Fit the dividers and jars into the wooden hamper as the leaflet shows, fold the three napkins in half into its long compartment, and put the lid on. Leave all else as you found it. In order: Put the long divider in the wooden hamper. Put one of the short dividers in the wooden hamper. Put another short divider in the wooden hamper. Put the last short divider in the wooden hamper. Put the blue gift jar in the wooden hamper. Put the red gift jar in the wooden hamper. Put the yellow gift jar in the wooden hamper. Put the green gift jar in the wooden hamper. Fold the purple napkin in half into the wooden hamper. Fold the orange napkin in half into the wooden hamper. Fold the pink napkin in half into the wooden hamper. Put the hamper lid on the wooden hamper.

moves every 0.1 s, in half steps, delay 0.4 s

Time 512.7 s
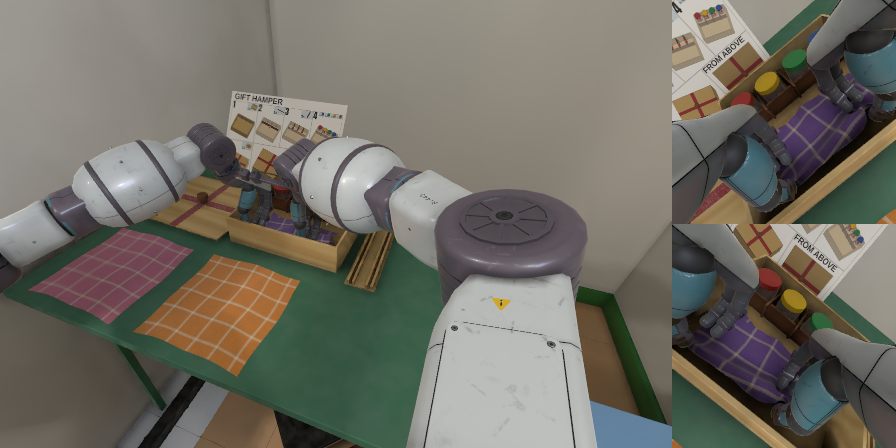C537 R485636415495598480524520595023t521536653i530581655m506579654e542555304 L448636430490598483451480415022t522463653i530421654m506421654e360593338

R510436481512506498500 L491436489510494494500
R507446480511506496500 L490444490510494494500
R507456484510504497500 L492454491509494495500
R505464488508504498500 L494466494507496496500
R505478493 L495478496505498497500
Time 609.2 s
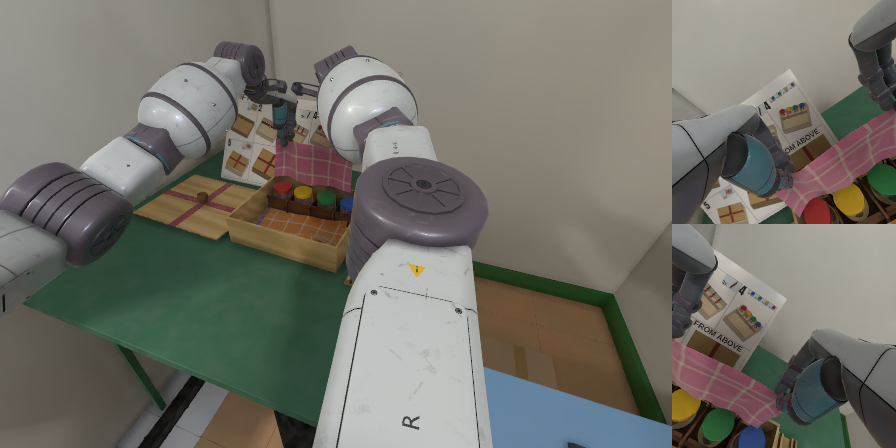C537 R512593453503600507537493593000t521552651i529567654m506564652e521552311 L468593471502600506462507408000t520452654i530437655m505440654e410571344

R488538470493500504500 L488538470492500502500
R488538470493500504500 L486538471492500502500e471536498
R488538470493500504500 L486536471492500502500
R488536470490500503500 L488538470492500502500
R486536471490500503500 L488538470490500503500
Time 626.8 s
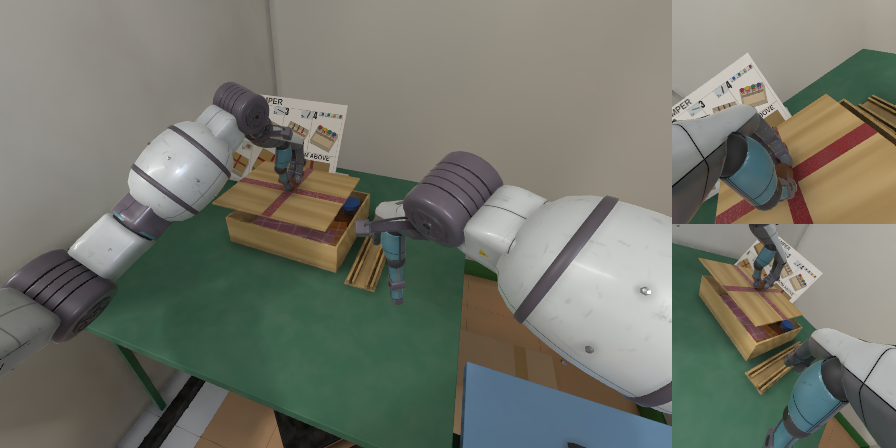C537 R528605359500600505492495599119t521486652i530628654m506630655e603562240 L475609439503600502462503408020t522461653i531423655m506420654e395606338

L505502497
hold
hold
L499498498500502500500
L499500498
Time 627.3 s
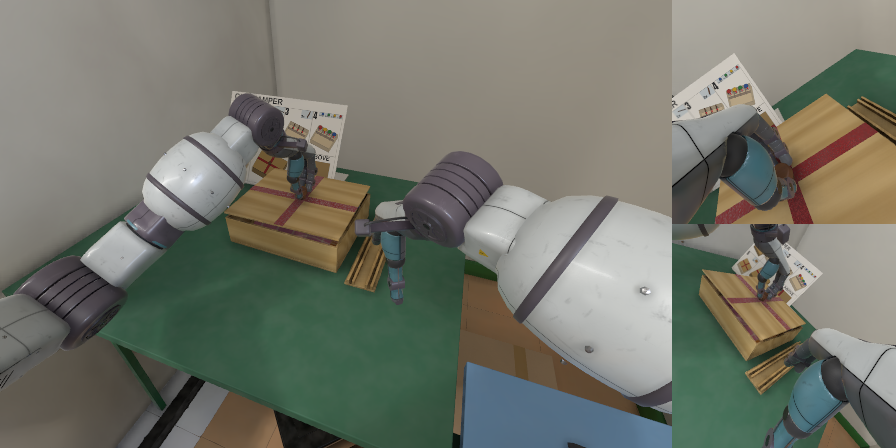C537 R528605359500600505491495599119t521486652i530628654m506630655e603562240 L482614436503600502462503408020t522461653i531423655m506420654e398609336

L499502498500504500500
L497504499
L497504499500502500500
hold
L500502500500502500500
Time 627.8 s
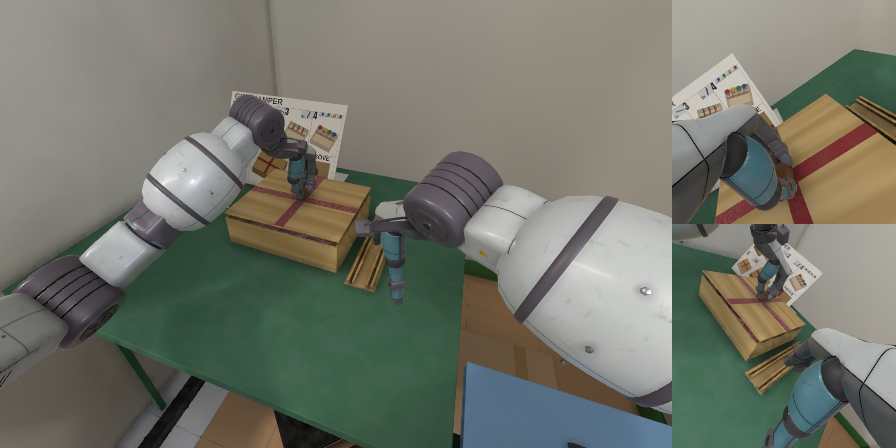C537 R528605359500600505491495599119t521486652i530628654m506630655e603562240 L482614436503600502461503408020t522461653i531423655m506420654e397609337

L500502500
L500504500
L500504500
L500504500
L499504498
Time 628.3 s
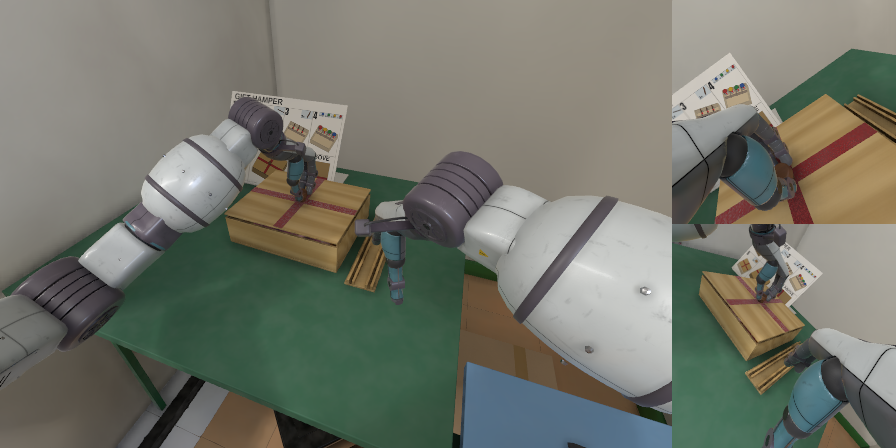C537 R528605359500600505492495599119t521486652i530628654m506630655e603562240 L482615436503600502459503409020t522461653i531423655m506420654e397609336

L499504498
hold
L500500500
L500500500
hold
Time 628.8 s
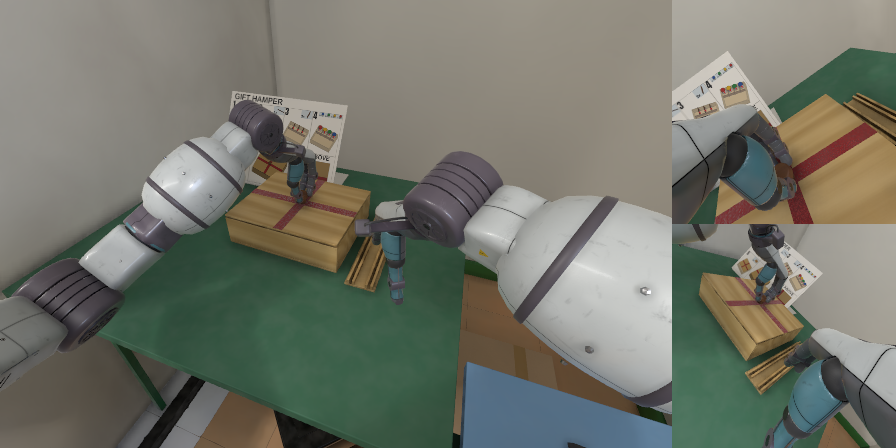C537 R528605359500600505492495599119t521486652i530628654m506630655e603562240 L482617436503600502459503409020t522461653i531423655m506420654e397610336

hold
L500502500
L500504500
L500506500
L500510500
L500512500
L500514500
hold
L500514500498498501500
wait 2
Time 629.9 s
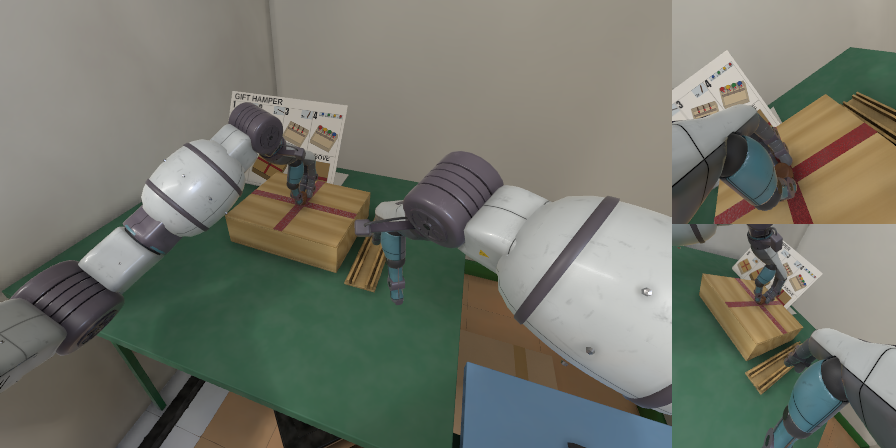C537 R528605358500600505491495599119t521486652i530628654m506630655e603562240 L481618436503600502459503409020t522461653i531423654m506420654e397611336

L500510500
L500506500t503476492i498517494
L500504500
L500502500
hold
L500502500500500500500
hold
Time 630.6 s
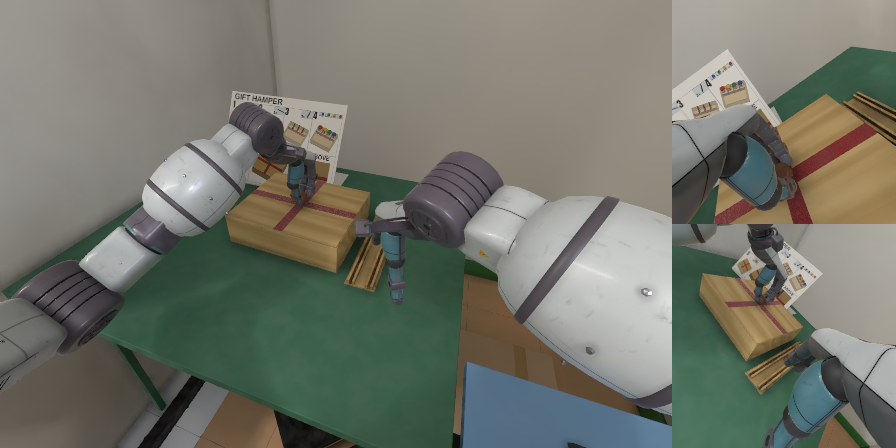C537 R528605358500600505492495599119t521486652i530628654m506630655e603562240 L481618436503600502459503409020t522461653i530423654m506419654e397610336

hold
Lt501488497i499509498m501505499
Lt499500500i500501500m500501500
Lt500501500i500499500m500499500
hold
Lt501500500i500499500m500499500
Lt500501500i500499500
Lt500505500i500495500m500495500
Lt500507500i500492500m500493500
Li500493499
L500500500i500497500m501499500
Lt500502500i500499500m501500500
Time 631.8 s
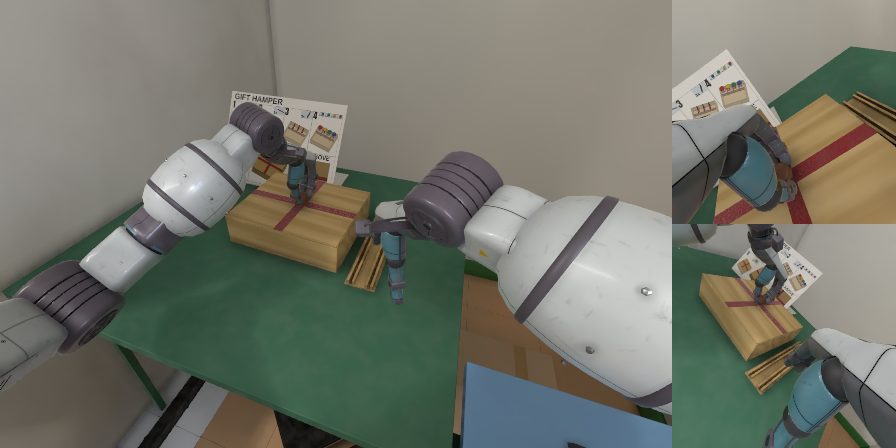C537 R528605359500600505491495599119t521486652i530628654m506630655e603562240 L482618436503600502459503409025t521464653i530420655m505417654e397610336

Lt500505500i500496500m500497500
Lm500497500
hold
hold
hold
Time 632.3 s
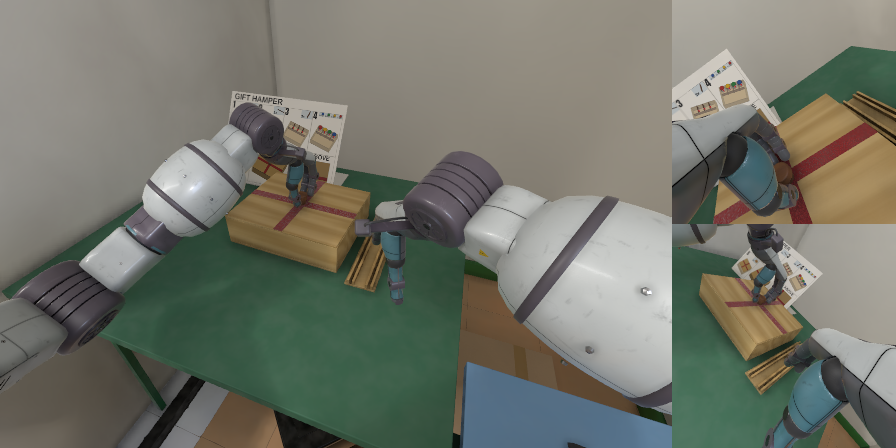C537 R528605359500600505491495599119t521486652i530628654m506630655e603562240 L481618436503600502459503409039t521471653i530413655m506411654e397611336

L500498500t500504500i500497500m500497500
L500492500t500507500i500493500m500494500
L500482500t500510500i500491500m500491500
L500470500t500511500i500490500m500490500
L500458500t500511500i500489500m500489500
L500446500t500511500i500489500m500489500
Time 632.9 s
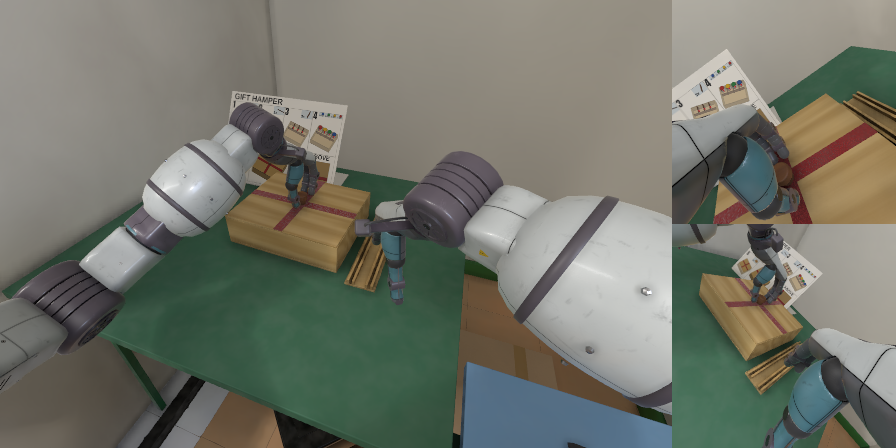C537 R528605359500600505491495599119t521486652i530628654m506630655e603562240 L481618436503600502459503409050t521477653i530407654m506407654e397611336

L493440495t500511500i500489500m500489500
L480438486t500511500i500489500m500489500
L462450473t500511500i500490500m500489500
L448466465498498501500t501510500i500491500m500489500
L438484459t501510499i500493500m500490500
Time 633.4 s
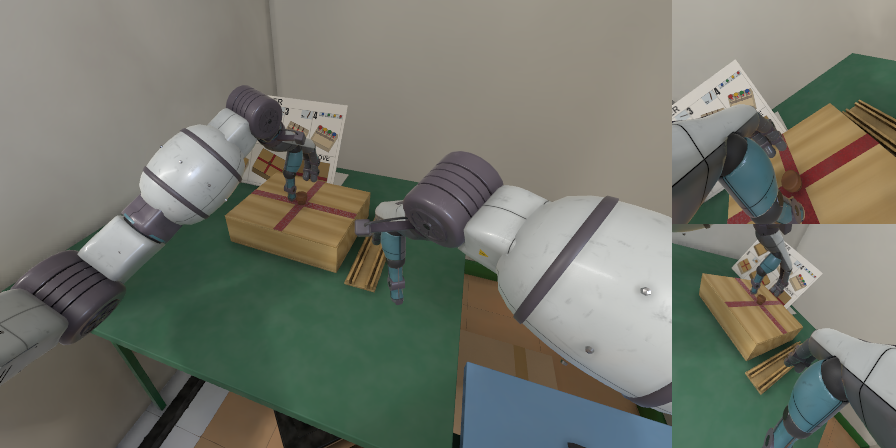C537 R528605359500600505492495599119t521486652i530628654m506630655e603562240 L481608436503600502459503409083t521494653i530390655m506390655e398606337

L435494458498496501500t500508499m500492500e441522492
L434498457i500495499
L434498457497498502500
L436498456497498502500
L435498458497498502500
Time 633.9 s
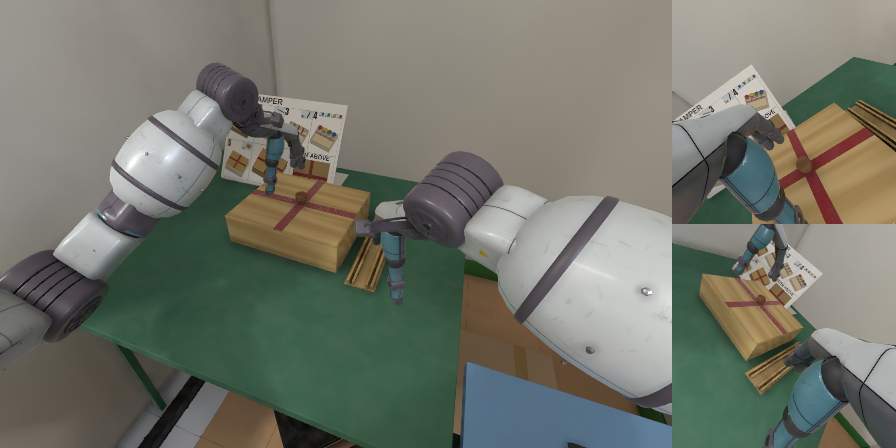C537 R528605359500600505491495599119t521486652i530628654m506630655e603562240 L470599428503600502460503408118t522511653i530374655m506373655e390606338

L436498456497498502500
L434498457497498502500
L434498457
L434500457497498502500
L436498456497496502500
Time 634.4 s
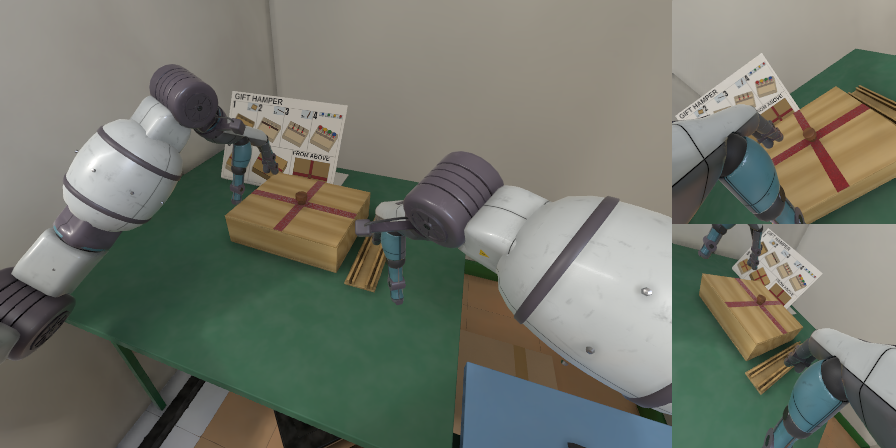C537 R528605359500600505491495599119t521486652i530628654m506630655e603562240 L455598417502600502462502407119t521514652i530370653m506370655e375613334

L437498457
L438498459
L441498460497498502500
L448498465e445494483
L459498472e438480487
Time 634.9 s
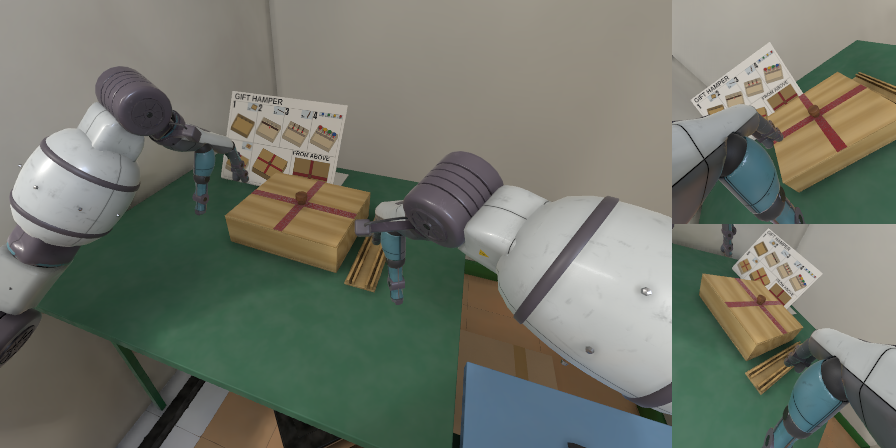C537 R528605359500600505491495599119t521486652i530628654m506630655e603562240 L439597406501600501465502407119t521514652i530370653m506370655e362617329

L469498481e444476490
L480500488498498501500e466486492
L489502492
hold
hold
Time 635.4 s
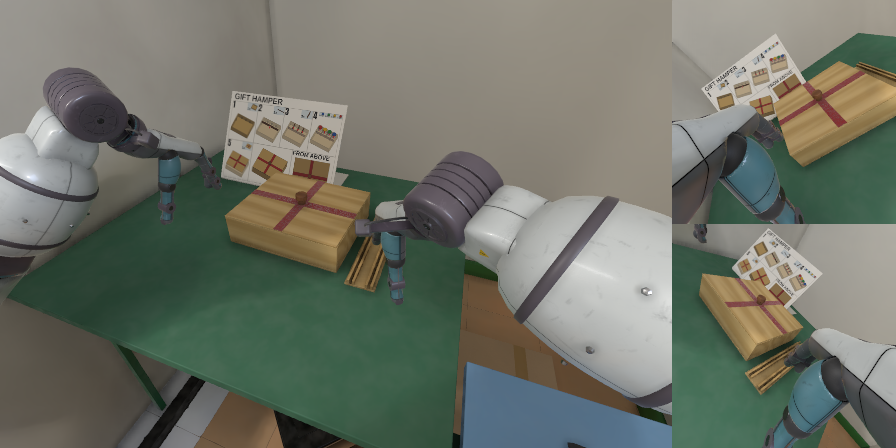C537 R528605359500600505491495599119t521486652i530628654m506630655e603562240 L426596397500600501466501406119t521514652i530370653m506370655e348618324

hold
hold
hold
hold
hold
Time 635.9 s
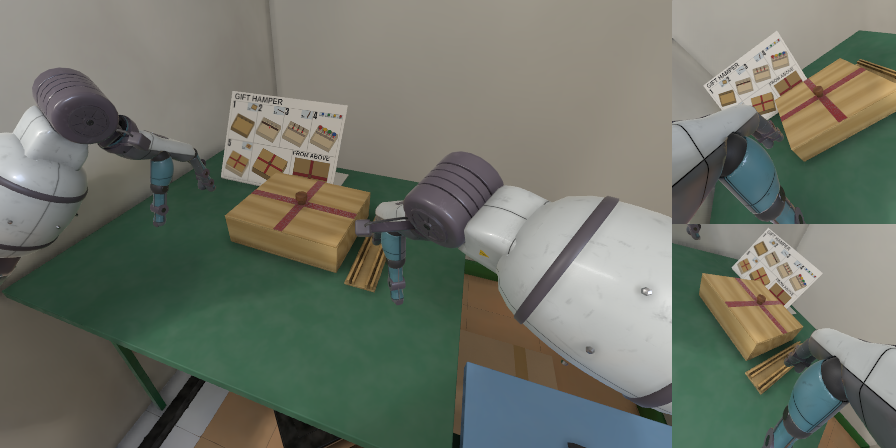C537 R528605359500600505492495599119t521486652i530628654m506630655e603562240 L424596395500600500466500406119t521514652i530370653m506370655e343616322

hold
hold
hold
hold
hold
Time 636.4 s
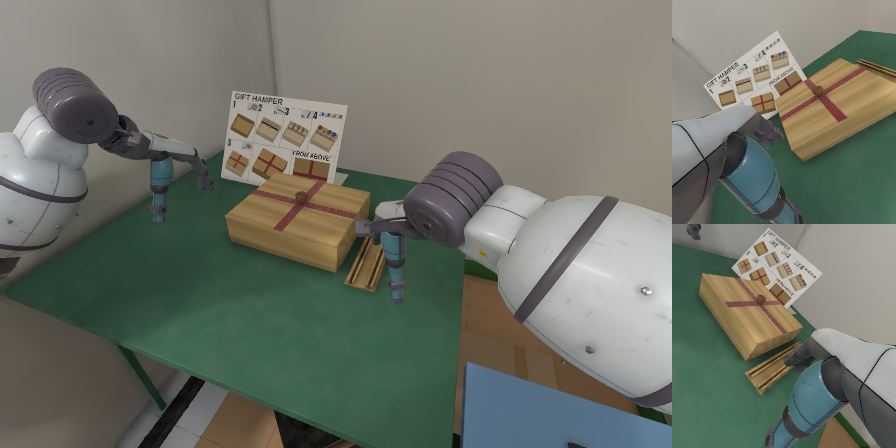C537 R528605359500600505491495599119t521486652i530628654m506630655e603562240 L424596395500600500466500406119t521514652i530370653m506370655e343616322

done
